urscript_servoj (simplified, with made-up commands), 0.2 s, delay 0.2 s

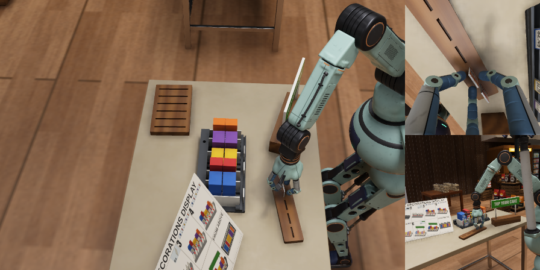R joints -41 30 110 -9 34 99, 334 312 44, 0 0 -100, 64 -77 0, 28, tips 0 -22 147, 19 11 146, -19 11 146. Torso joints 281. Base. Camera 494 1274 1389, 7 -65 -75, -100 -8 -2
servoj([-0.7242, 0.5225, 1.9248, -0.1499, 0.5991, 1.7198])
rq_move(204)
set_thumb([0.000, -0.022, 0.147])
set_index([0.019, 0.011, 0.146])
set_middle([-0.019, 0.011, 0.146])
set_torso([0.281])
set_base([0.000, 0.000, 0.0000])

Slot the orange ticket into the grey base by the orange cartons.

servoj([-0.7236, 0.5281, 1.9244, -0.1512, 0.5928, 1.7208])
rq_move(219)
set_thumb([0.000, -0.017, 0.147])
set_index([0.015, 0.009, 0.146])
set_middle([-0.015, 0.009, 0.146])
